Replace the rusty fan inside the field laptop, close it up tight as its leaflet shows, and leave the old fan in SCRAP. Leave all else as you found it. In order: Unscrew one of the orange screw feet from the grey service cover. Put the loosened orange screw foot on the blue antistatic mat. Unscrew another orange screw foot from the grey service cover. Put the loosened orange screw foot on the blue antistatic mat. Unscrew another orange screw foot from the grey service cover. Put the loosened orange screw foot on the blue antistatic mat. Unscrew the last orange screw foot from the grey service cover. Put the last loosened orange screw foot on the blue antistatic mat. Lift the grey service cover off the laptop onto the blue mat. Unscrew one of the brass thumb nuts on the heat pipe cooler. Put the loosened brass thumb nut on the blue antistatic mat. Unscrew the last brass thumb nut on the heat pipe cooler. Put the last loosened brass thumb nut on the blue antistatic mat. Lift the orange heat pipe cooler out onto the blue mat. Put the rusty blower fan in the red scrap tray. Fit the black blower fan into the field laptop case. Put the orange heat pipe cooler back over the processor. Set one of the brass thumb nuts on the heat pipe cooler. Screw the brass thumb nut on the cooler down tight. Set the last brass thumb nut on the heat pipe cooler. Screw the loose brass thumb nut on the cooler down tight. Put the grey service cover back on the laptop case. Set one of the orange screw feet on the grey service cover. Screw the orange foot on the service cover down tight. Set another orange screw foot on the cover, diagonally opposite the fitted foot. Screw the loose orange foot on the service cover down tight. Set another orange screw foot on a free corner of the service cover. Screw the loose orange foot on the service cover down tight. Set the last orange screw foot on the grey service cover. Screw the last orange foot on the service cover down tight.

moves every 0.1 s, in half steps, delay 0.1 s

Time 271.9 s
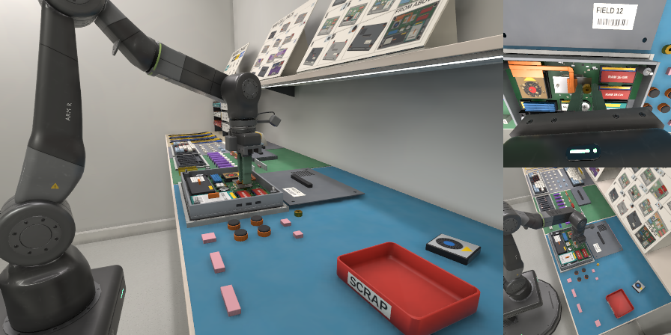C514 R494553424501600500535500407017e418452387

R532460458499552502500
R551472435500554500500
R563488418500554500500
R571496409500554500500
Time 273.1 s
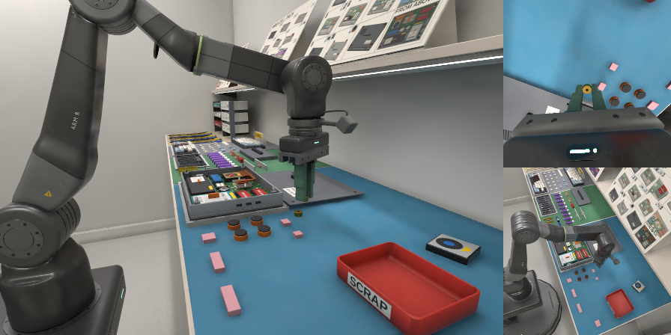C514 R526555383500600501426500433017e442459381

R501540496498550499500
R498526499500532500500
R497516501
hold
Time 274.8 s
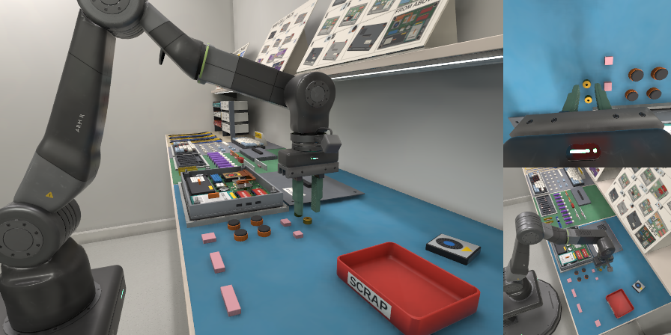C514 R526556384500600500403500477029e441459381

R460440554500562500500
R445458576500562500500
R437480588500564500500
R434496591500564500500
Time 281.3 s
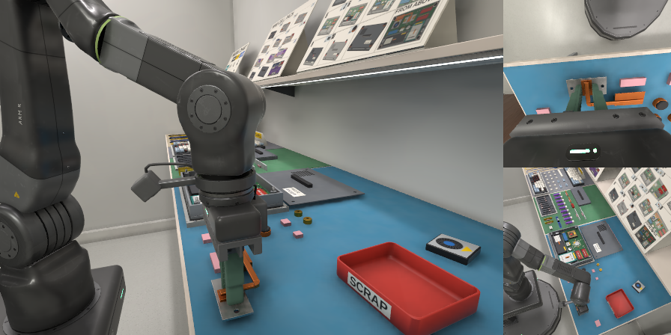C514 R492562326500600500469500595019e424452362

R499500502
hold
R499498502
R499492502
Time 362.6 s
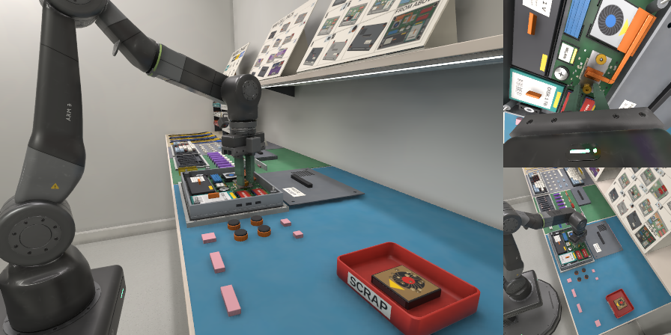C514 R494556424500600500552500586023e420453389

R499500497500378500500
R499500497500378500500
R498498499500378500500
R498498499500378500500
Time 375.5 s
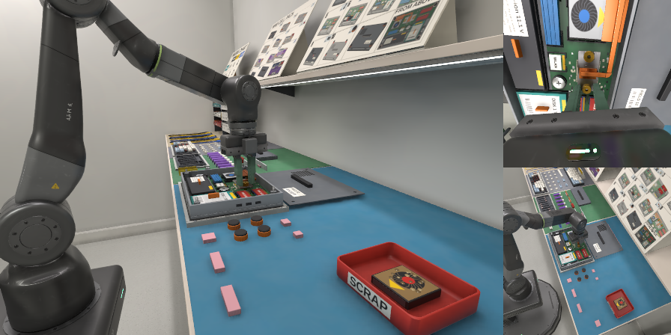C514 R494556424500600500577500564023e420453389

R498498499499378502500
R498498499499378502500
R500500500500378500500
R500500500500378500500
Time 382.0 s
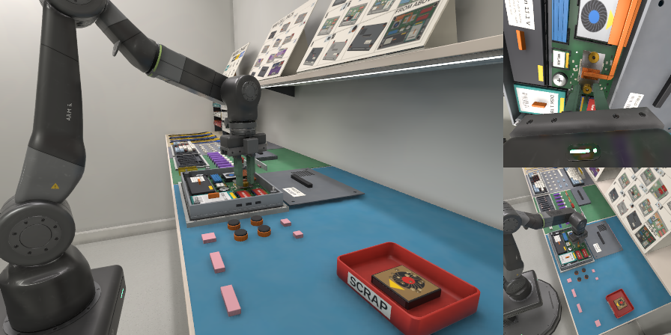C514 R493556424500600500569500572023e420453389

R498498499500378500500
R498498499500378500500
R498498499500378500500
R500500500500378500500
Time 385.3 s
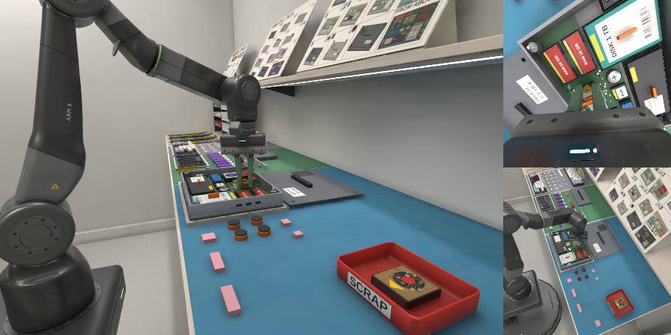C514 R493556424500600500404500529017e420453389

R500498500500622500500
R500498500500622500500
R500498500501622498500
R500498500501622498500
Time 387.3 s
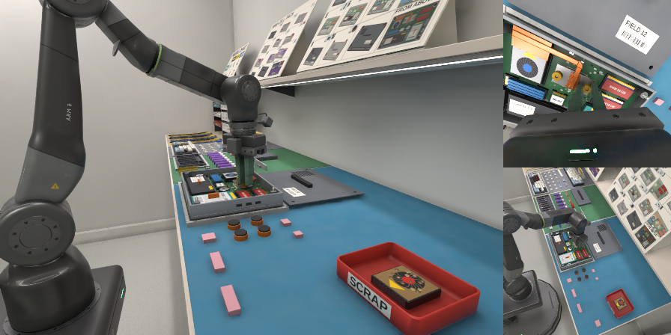C514 R493556424500600500575500434016e420453389

hold
hold
R501498498500498500500
R501486498501482498500
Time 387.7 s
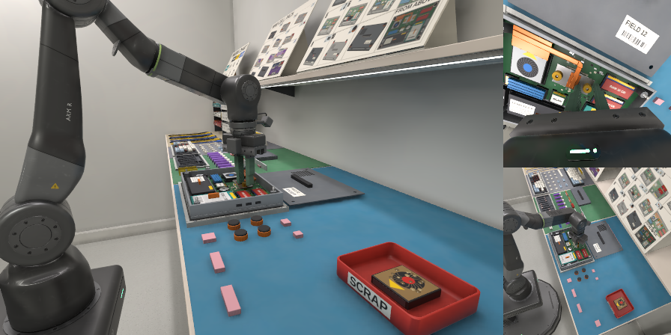C514 R493556424500600500576500435023e420453389

R504472501502464494500
R525470513501452492500
R550476526501446492500
R572486536499442491500
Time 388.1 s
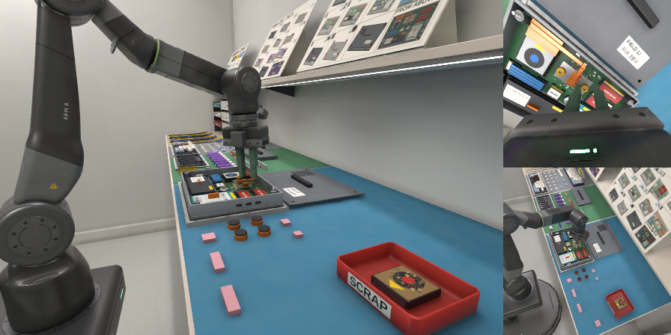C514 R499551427505600502592496462023e421453389

R581488542499442491500
R583492542497442490500
R579494541498442489500
R570496536498442489500
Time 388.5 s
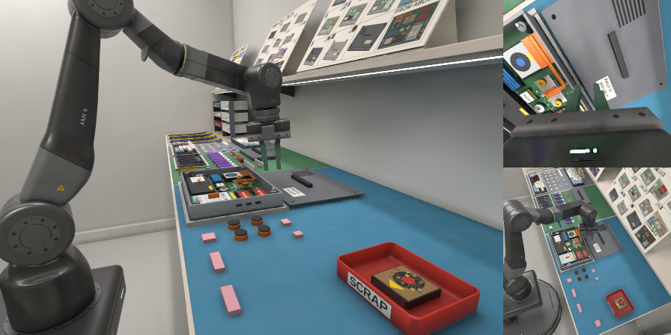C514 R516549436510599503599490504023e432458397

R559496530497446490500
R547500523498466493500
R536504517499486496500
R522510510
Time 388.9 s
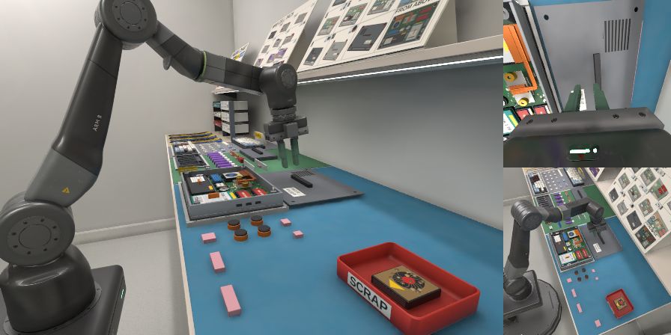C514 R527549441514599505594485530023e439462401

R508514503
R500510500
hold
hold
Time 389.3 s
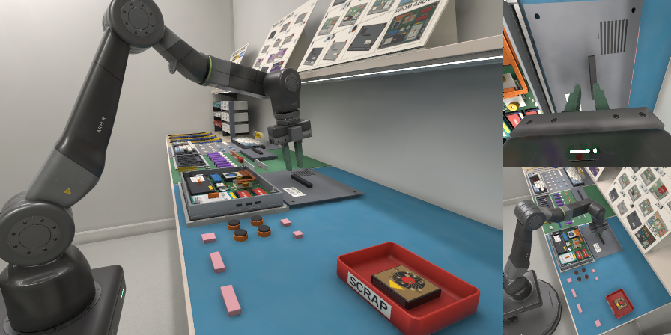C514 R528551442514599505594485530023e440463402

hold
R516514504500500500511
R529532508499498502500
R526540509497498509500
R513532505494500517500
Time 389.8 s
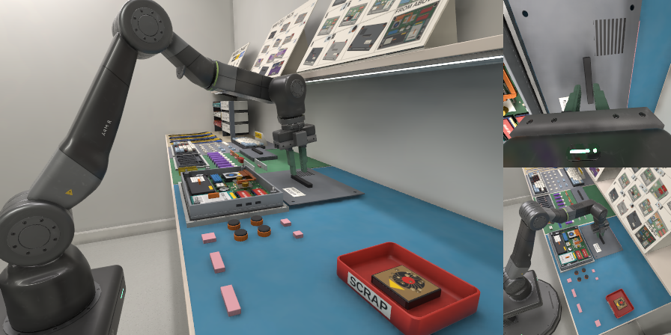C514 R533557443511599504594488531034e446468406

R504524501495500520500
R498518499496500516500
R499510497497500509500
R499506497
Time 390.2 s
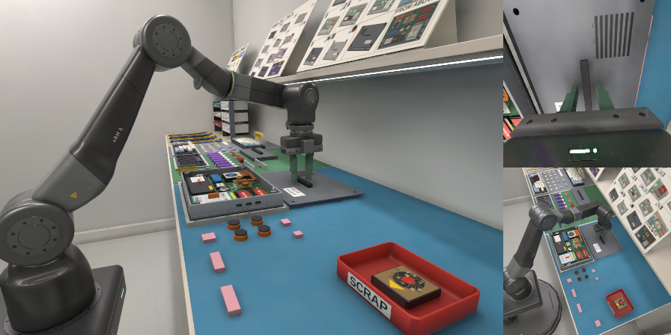C514 R534561444500600500595500532034e453473409

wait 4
R498498499500500500466
hold
hold
hold
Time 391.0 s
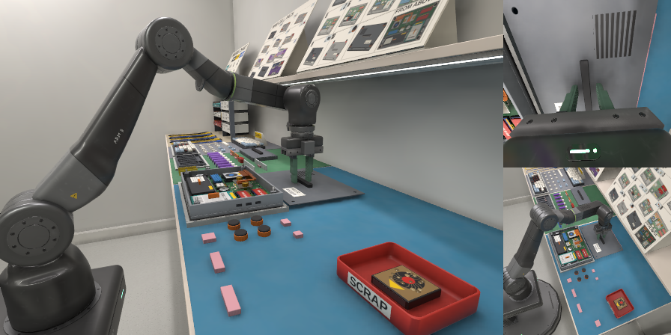C514 R533562444500600500595500532034e453473409

hold
hold
hold
hold
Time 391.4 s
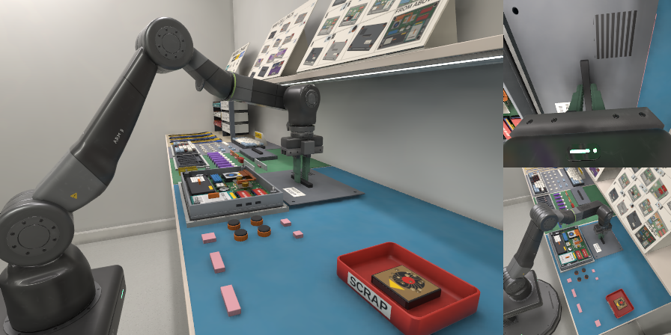C514 R533562444500600500595500532014e453473409

R499498497501500498500
R499492497502500494500
R498486499504500489500
R498478499505500485500
R496472499507500481500
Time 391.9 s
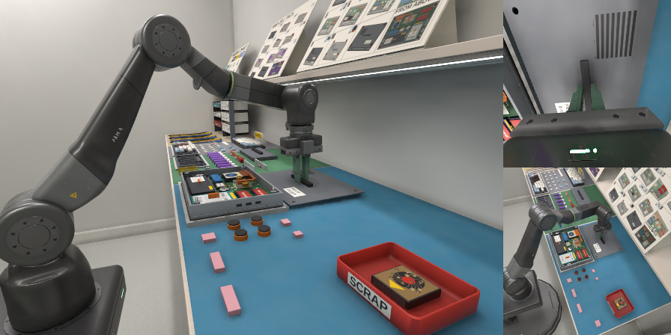C514 R533561444505600502595495531014e449470407

R495464496507500479500
R492456497507500479500
R494450498505500485500
R496446499503500492500
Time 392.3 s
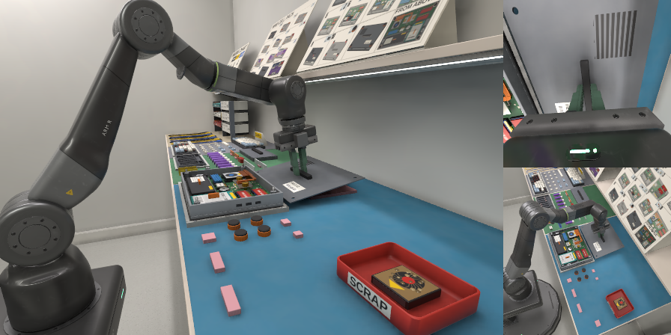C514 R533553443519598507593480531014e441464403

R495446496
R489450494501500498500
R472466490
R455480484500500500500
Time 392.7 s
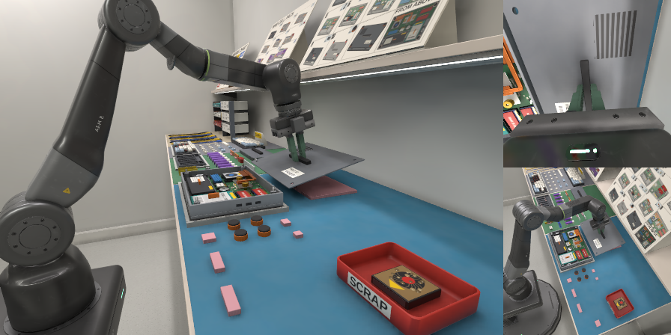C514 R531543443522597507592477530014e436461400

R434492476499500504500
R419498471497500508500
R405504468496500511500
R400508466495500513500
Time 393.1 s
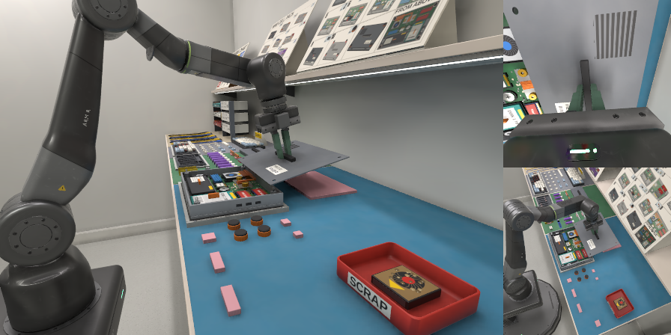C514 R516542438518598506593481531014e426455394

R400508466495500513500
R401508469495500513500
R407510469495500513500
R415512472497500514500
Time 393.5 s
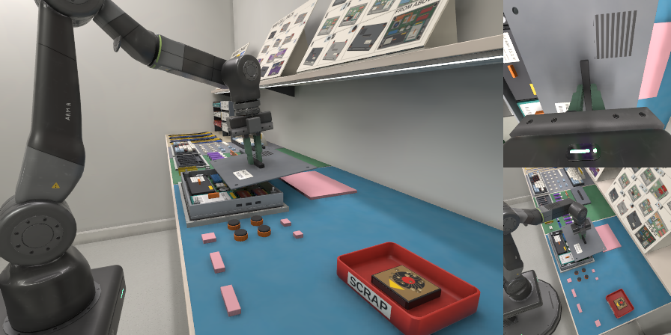C514 R495545431509600503595491531014e414451386

R430510477498500512500
R445508480497500509500
R464508487
R477508492499500504500
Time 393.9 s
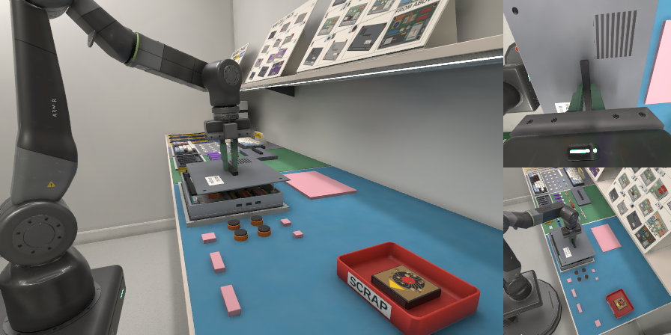C514 R482547426501600500595499531014e409450382

R489504496
hold
hold
hold
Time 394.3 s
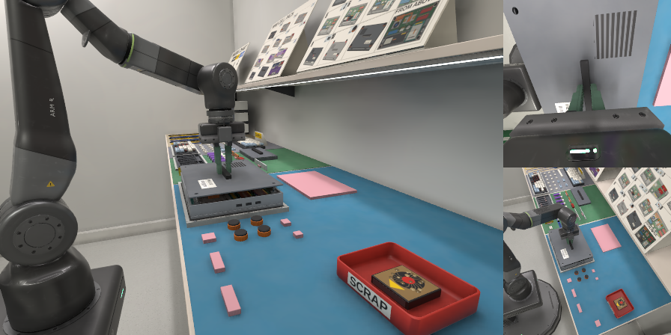C514 R480549426500600500595500531014e409450382

R498504499
R498510499
R498512499
R500512500
R498510499
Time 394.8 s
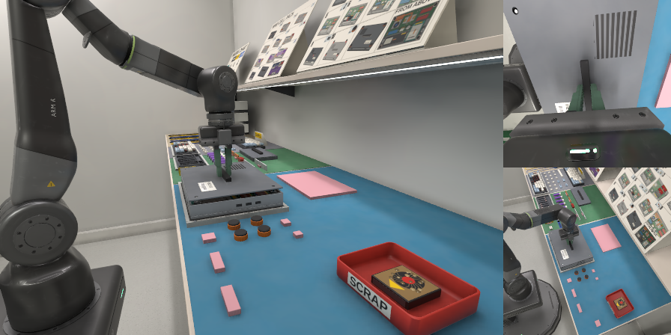C514 R480551426500600500595500531014e409450383

R499506497
hold
hold
R500498500
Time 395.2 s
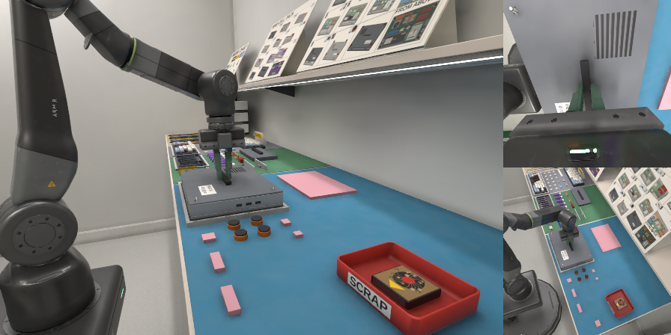C514 R480553426500600500595500531014e410450383

hold
R500500500500500500522
hold
hold
hold
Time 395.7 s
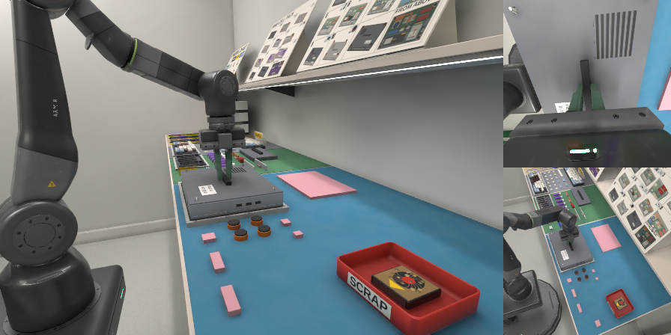C514 R480553426500600500595500531017e410450384

hold
hold
R498496499500496500500
R499484497500470500500
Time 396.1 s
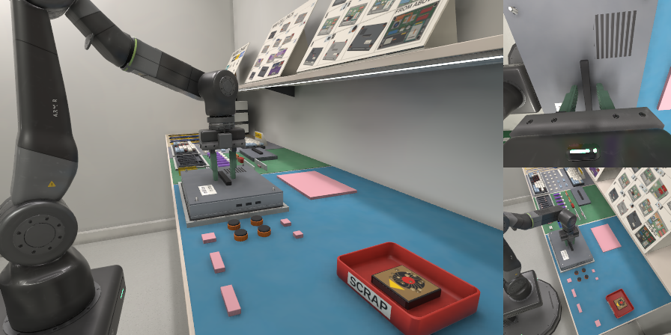C514 R480553426500600500595500532036e410450384

R501474492500442500500
R504474470500422500500
R511482445500410500500
R514492418500406500500
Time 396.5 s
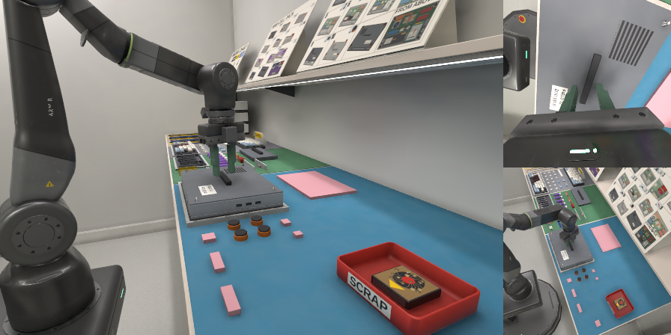C514 R481548420500600500565500576036e407449380

R518502402500406500500
R520506397500406500500
R520508397500406500500
R517508404498406499500
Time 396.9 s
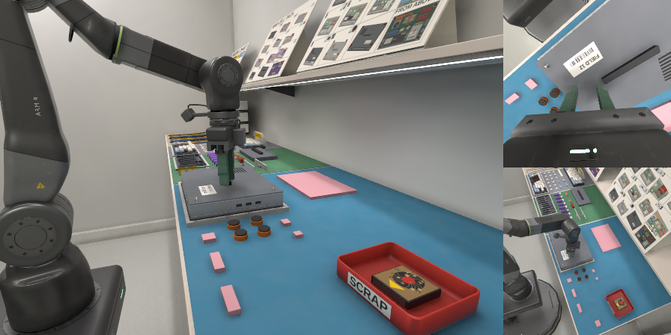C514 R485549399500600501502499600036e406449375

R516508414498406499500
R514512426498404499500
R512516436498406499500
R509524457498410499500
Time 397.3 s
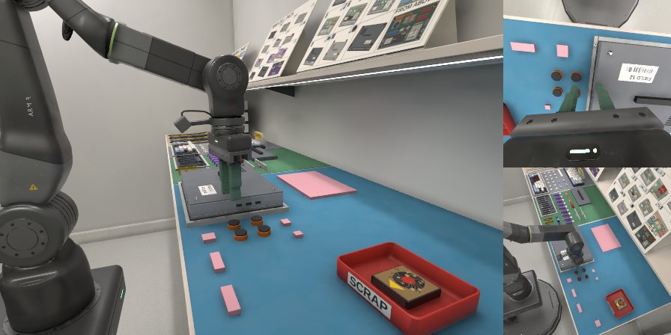C514 R488551383500600501438499578036e407449374

R505528474498420499500
R502526488500450500500
R499520496
R498512499
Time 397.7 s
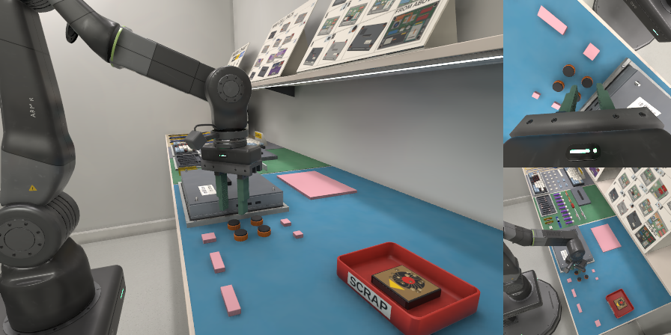C514 R489557379500600501413499550036e411449374

hold
hold
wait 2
R500508500
R500518500
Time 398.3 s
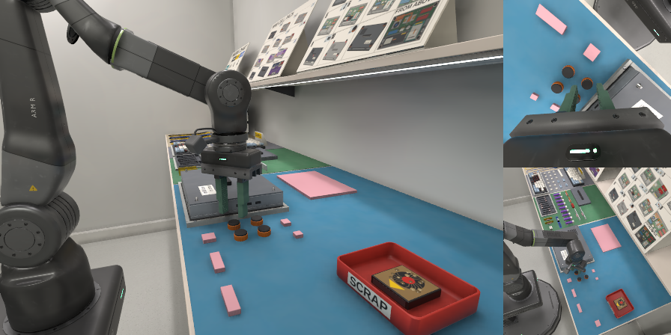C514 R489558379500600500413500550036e411449374

R500526500
R500524500
R498518499
R498512499
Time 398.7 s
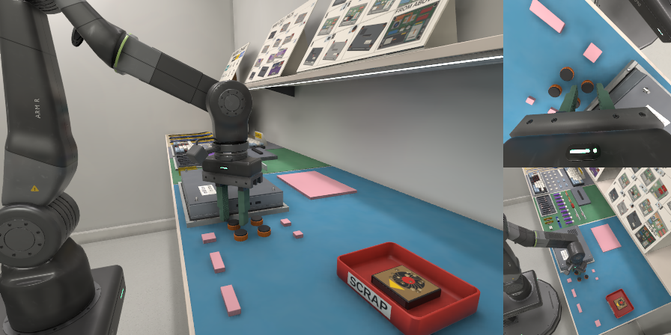C514 R489563379500600500413500550036e414450375

hold
hold
hold
R500500500498500499484
